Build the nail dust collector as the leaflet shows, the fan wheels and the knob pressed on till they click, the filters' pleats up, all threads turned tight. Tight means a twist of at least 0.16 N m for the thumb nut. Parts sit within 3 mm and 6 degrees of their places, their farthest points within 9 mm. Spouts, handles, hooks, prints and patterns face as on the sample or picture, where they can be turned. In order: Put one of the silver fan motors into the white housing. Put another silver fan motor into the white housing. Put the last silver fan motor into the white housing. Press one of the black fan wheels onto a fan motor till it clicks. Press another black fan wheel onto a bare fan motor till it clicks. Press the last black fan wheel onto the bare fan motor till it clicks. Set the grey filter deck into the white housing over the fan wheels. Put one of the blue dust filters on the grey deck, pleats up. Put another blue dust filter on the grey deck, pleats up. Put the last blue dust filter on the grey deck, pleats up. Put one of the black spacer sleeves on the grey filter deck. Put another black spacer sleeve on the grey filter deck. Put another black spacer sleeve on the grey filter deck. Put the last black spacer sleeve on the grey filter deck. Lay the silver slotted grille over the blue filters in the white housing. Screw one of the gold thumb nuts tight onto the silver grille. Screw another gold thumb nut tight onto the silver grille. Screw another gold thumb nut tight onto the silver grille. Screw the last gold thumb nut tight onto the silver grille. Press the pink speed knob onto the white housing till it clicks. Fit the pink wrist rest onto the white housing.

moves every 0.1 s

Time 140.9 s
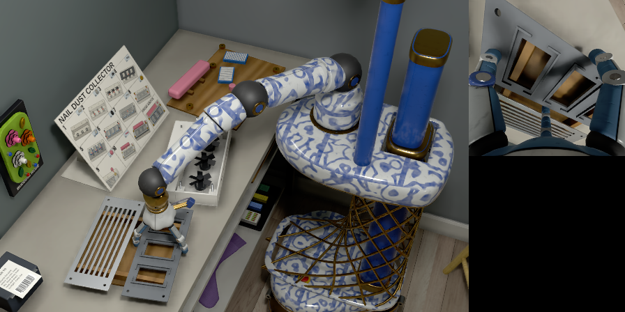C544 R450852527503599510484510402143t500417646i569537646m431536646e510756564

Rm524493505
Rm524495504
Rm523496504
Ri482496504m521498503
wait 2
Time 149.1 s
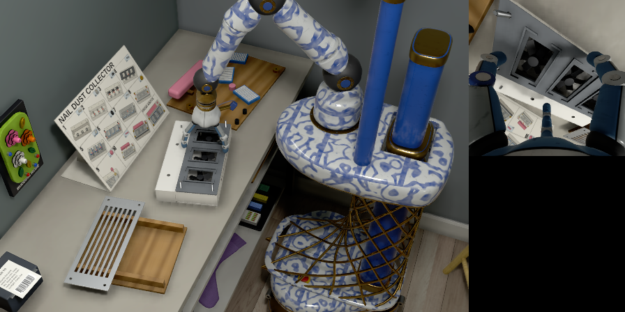C544 R478840617498600508487508401130t500427646i563537646m437536647e523707610

R527490542500501499500t500505500i489494500m510494500
R531498549i489494500m510494500e513492526
R529503553499501499500t500503500i490494500m511494500e510496531
R526504556t500505500i489494500m510494500e509499535
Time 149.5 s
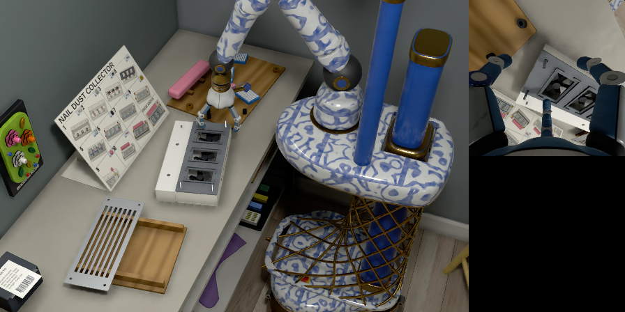C544 R490838637498600507486507401108t500432647i551530646m449529647e529703622

R522504558499501499500t500508500i489494500m511494500e508502538
R517504559t500510500i491494500m509495500
R512504560500502499500t500511500i496497500m504498500
R508504561t500510500i497498500m503498500
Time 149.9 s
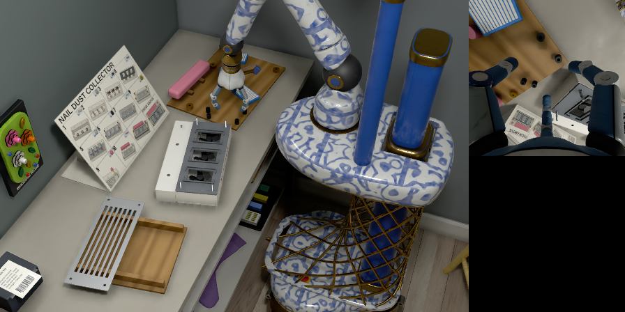C544 R496840658499600505485505401086t500441647i541524647m459524647e532705638

R505505561499501500500t500510500m502499500
R503504561499501500500t500509500
R502504561t500506499i488493498m512493498
R501504561500501500500t500501500i499500500m501500500
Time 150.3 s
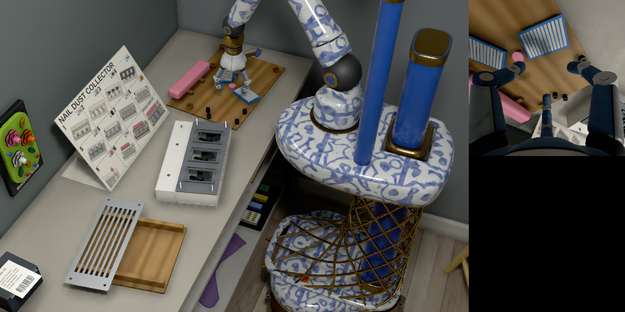C544 R498842687499600503483503401072t500454647i537521646m463521646e535712655

R501504561500501500500t500501500e503523530
R501504561500502500500i505503501m495503501
R501504560500501499500
R501505560500501499500
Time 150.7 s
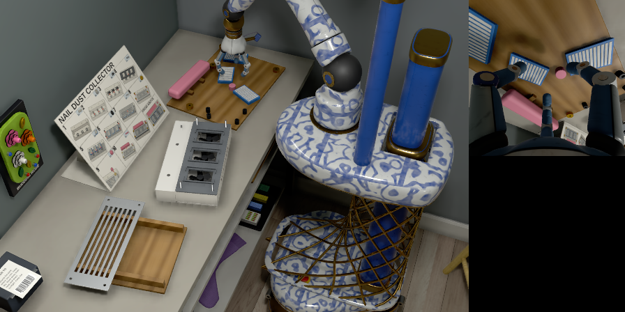C544 R498844713500600501482501402073t500455647i538522647m462522647e536723668

R501505557500501500500
R501506552500501500500
R501507544500501500500
R500508535
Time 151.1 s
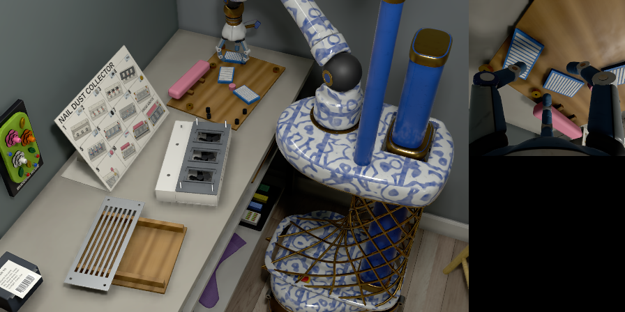C544 R498846733500600500481500402073t500455647i538522647m462522647e538739679

R499508525
R499508516
R500506508
hold
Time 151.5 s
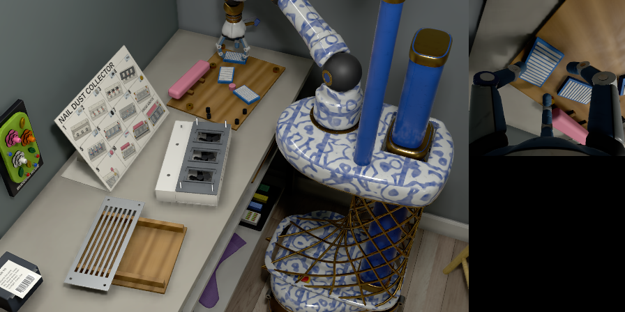C544 R498850743500600500480500402073t500455647i538522647m462522647e537748683

hold
hold
Rt500489500i499500500m501499500
hold
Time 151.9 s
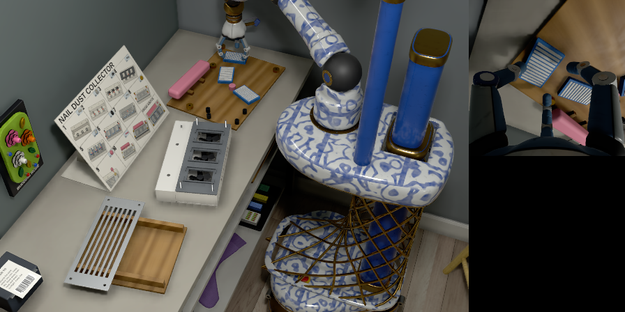C544 R498850743500600500480500402074t500453647i538522647m462522647e537747683

hold
hold
hold
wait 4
R500504500500501500500
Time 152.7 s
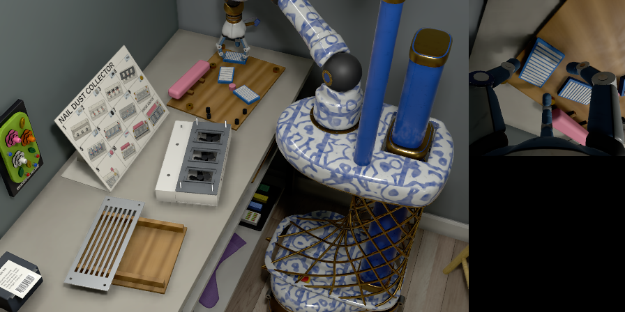C544 R498850743500600500480500402079t500444647i537522647m463522647e537747683

R500508500500502500500
R499511499500502500500
R500511499
R500509500
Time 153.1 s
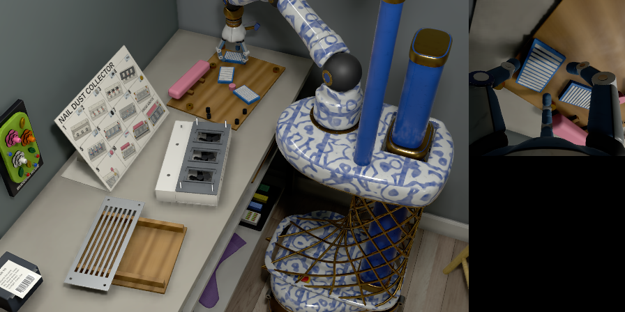C544 R498854742500600500478500403079t500444647i537522647m463522647e537750683

R500507500
R500505500
R500503500
hold
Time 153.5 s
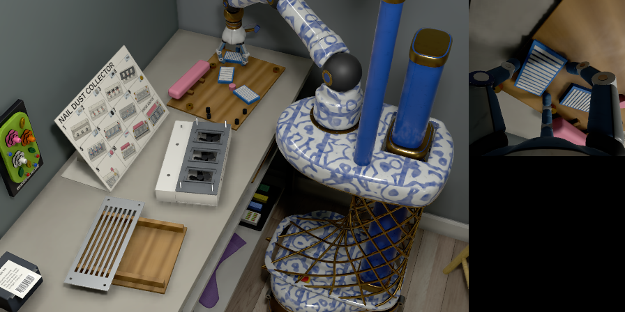C544 R498856743500600500478500402079t500444647i537522647m463522647e537752684

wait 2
Rt500511500i495497500m506497500
hold
Rt500511500i495497500m506497500
Rt500510500i495496500m504497500
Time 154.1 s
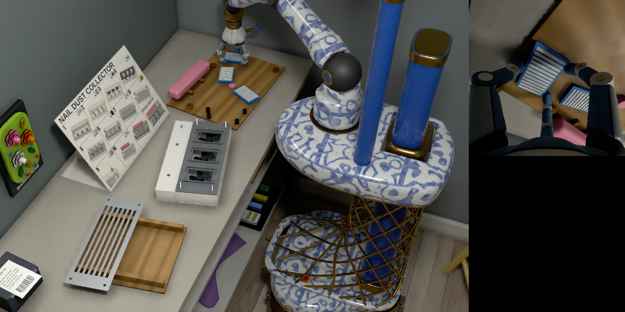C544 R498856743500600500478500402070t500452647i534521647m466520647e537752684

Rt500512499i495495499m506495499
Ri494494499m506494499
Ri495493498m505492498
Ri495492498m504491498
Ri496491498
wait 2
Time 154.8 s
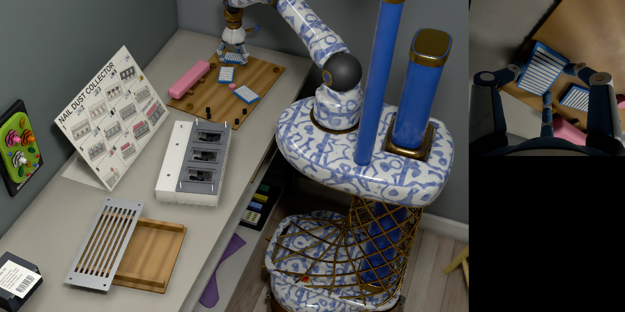C544 R498856742500600500478500402067t500453647i534520647m467520647e537752684

R500490497
R499480491
R496476475
R493479458499500500500
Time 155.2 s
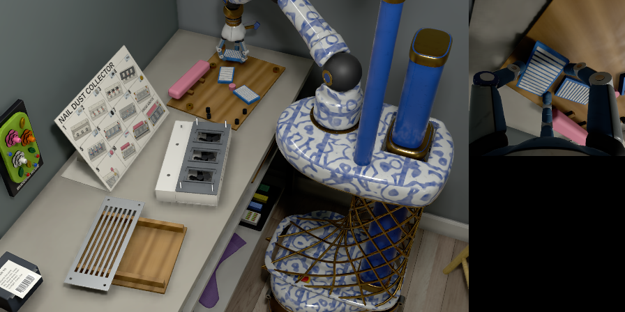C544 R497851740500600501478500402067t500453647i534519647m467519647e537743681

R490482445499499500500
R490485439e492458469
R490487436499499500500e491462467
R489489435499499500500
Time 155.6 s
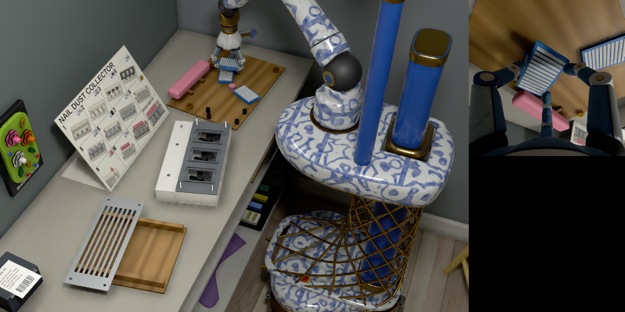C544 R494844717500600501479500402067t500453647i534519647m467519647e534725668

R489489435499499500500
R489489436499499500500
R489489436499498500500
R489489435
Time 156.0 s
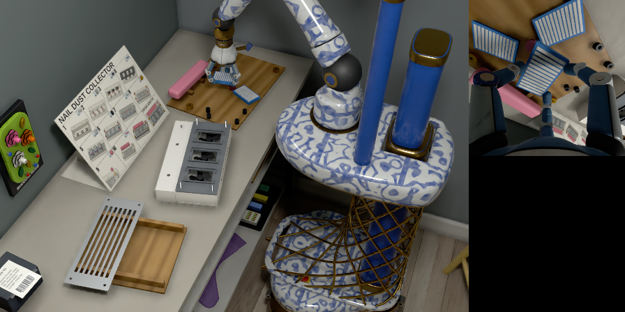C544 R489838686500600501481501402067t500453647i534519647m467519647e532713654

R489489435499499500500
R489490436499499500500
R488490436
R489489436499498500500
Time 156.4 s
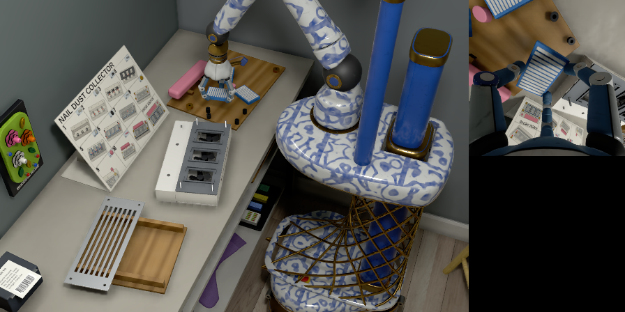C544 R485834659500600501482501402067t500453647i534519647m467519647e531706639

R489489436
R489489436
R489489436498499500500e500493467
R489489437498498500500
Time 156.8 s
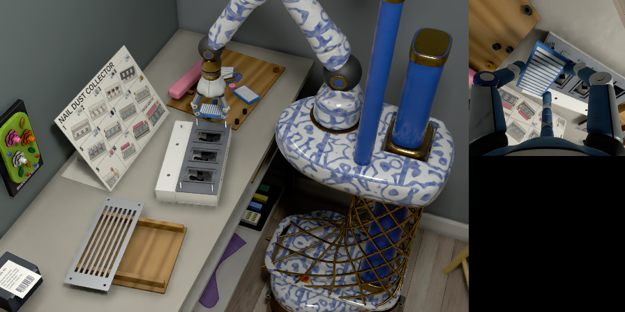C544 R481829632499600500484500401067t500453647i534519647m467519647e531702624

R490489437
R489489436
R489490436499499500500
R489492437499498500500
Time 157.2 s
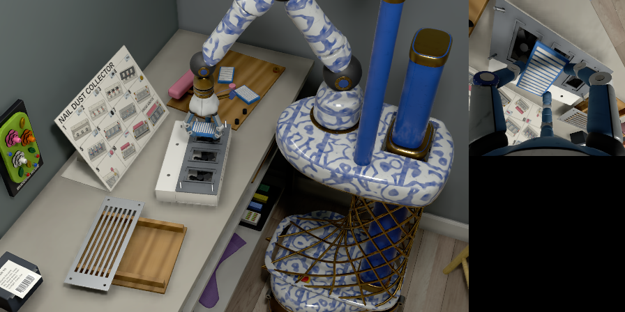C544 R477825608500600500485500401067t500453647i534519647m467519647e531701612

R490498440
R491505444
R493515456
R495522469499499500500
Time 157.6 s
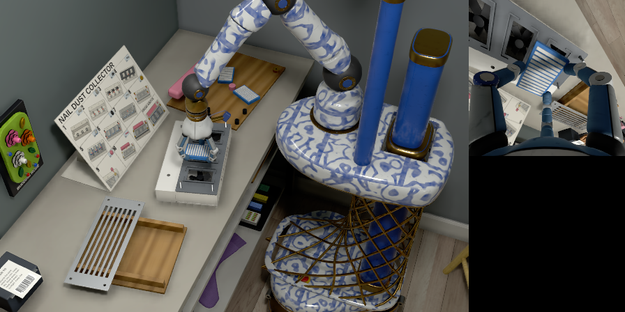C544 R474827582500600500487500401067t500453647i534519647m467519647e527705602

R497523483
R498519493
R500511499500500501500
hold
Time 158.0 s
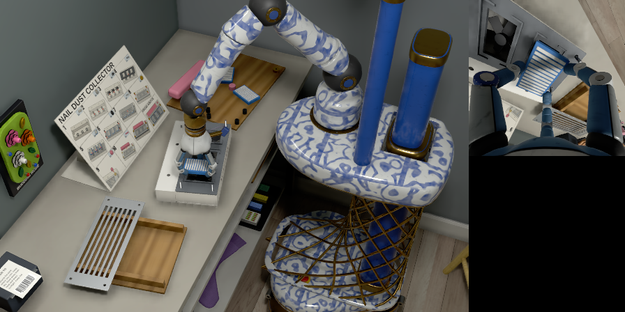C544 R473835577500600500488500401067t500453647i534519647m467519647e522710598

hold
hold
hold
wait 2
R500507501
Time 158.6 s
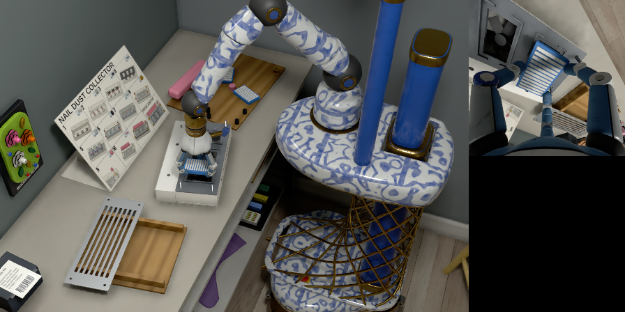C544 R473835577500600500488500401067t500453647i534519647m467519647e522709598

R501513502
R501514502
R500511501
R500508500
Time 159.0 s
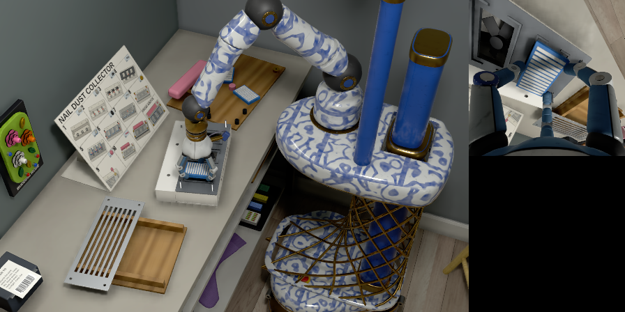C544 R473840578500600500488500401067t500453647i534519647m467519647e519712598

R500506500
R500504500
R500503500
R500502500
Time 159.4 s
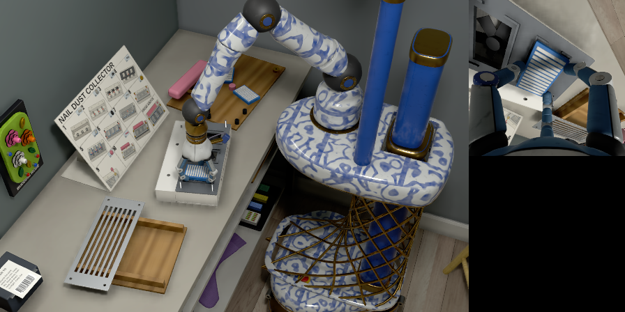C544 R473842578500600500488500401067t500453647i534519647m467519647e518713597

R500502500
R500502500
hold
R501501500i497495499
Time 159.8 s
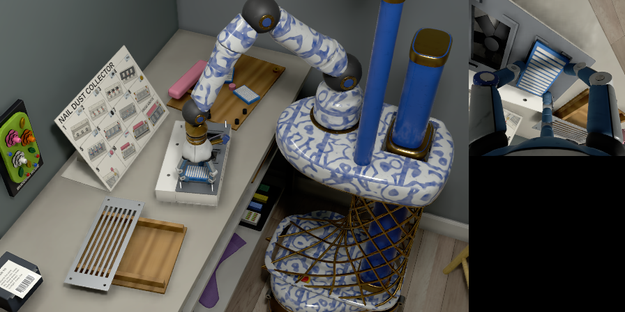C544 R473843578500600500488500401067t500453647i534519647m467519647e517714597

hold
hold
Rt500489500i504502500m496503500
Ri506503500m494503500
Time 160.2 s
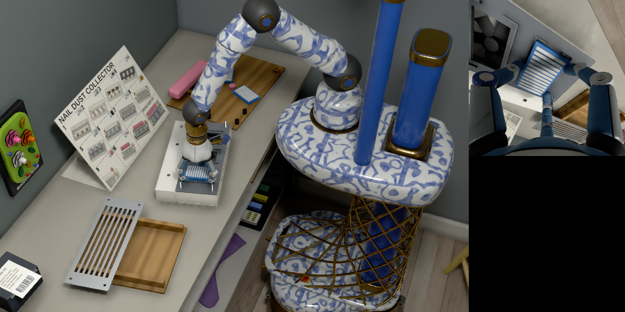C544 R473843578500600500487500401071t500449648i534520646m466520647e517714597

Rt500489499
Rt500491499i507504501
Rt500497500m501500500
Rt500501500
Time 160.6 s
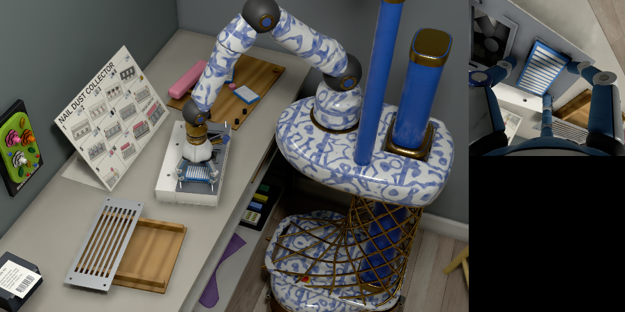C544 R473843578500600500487500401085t500439647i539522647m462522647e517714597

Ri501501500
Rt500503500i497499500
Rt500502500i497498500
Rt500502500i497498500m499500500
hold
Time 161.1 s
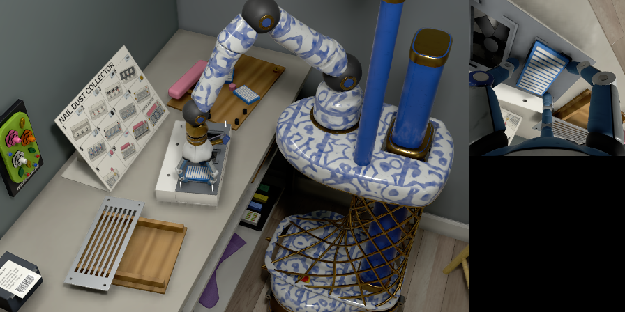C544 R473843578500600500488500401081t500443647i538522647m463522647e517714597

hold
R500489500
R501478502
R504469513500503500500
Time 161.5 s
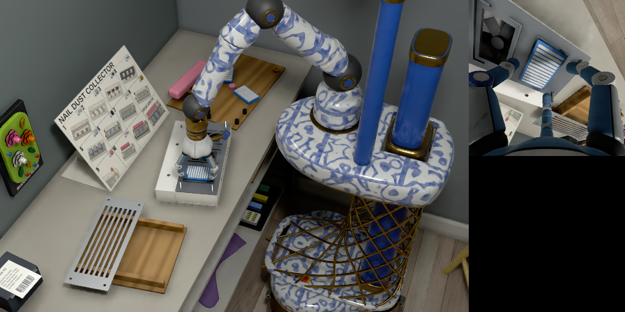C544 R474837579500600500487500401080t500443647i537522647m463522647e520711598

R508467526500506500500
R512475542500508500500
R516486554500510499500e519484522
R518496560500511499500
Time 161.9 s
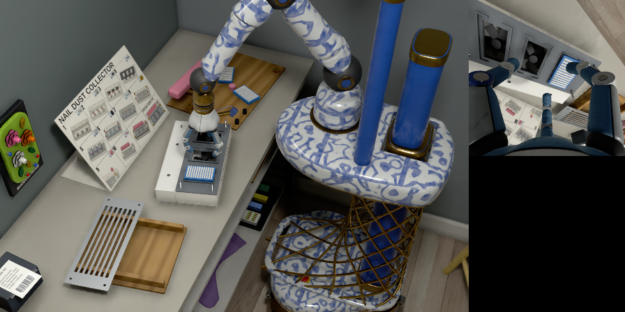C544 R479828597500600499474499403080t500443647i537522647m462522647e529703607

R519501560500511499500
R519504560500511500500
R519505561501511500500
R519505561501512499500
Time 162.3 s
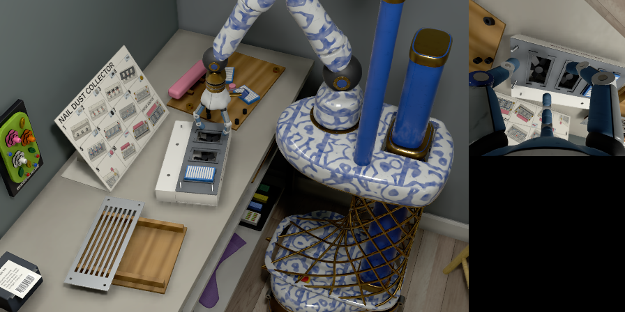C544 R486830623500600499459499409080t500443647i537522647m462522647e533700618

R519504561501512499500
R519504560500512500500
R519504560500512500500
R519504561501512500500
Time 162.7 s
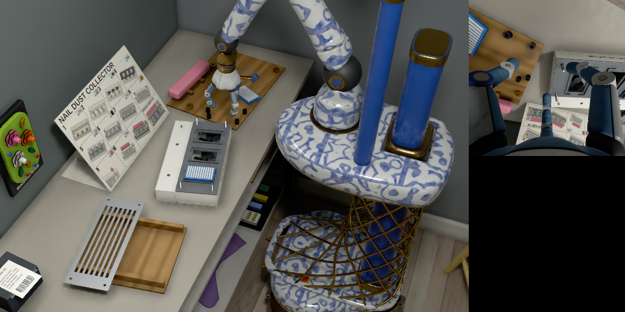C544 R494832649500600499444499417080t500443647i537522647m462522647e535700630

R519505561501512499500
R519506560501511499500
R518509559501510500500e500511527
R517514554501510500500
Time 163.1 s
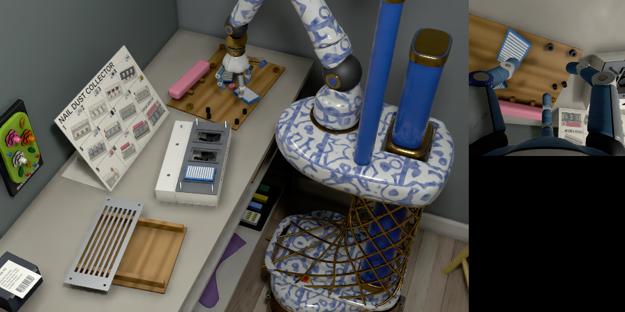C544 R501835674500600499431499428080t500443647i537522647m462522647e537704642

R515520547501509500500
R511525536501507500500
R507527524501506500500
R503525512501504500500
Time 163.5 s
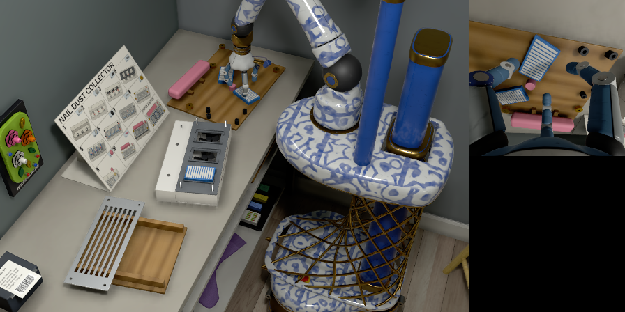C544 R505846687500600499424499435080t500443647i537522647m462522647e534712654

R501519505501503500500
R501510501
hold
hold
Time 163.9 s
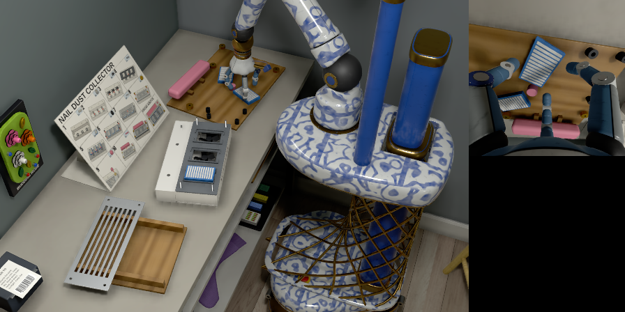C544 R506850688500600500423500437080t500443647i537522647m462522647e532716657

hold
hold
R500504499
R500508498
R500510499
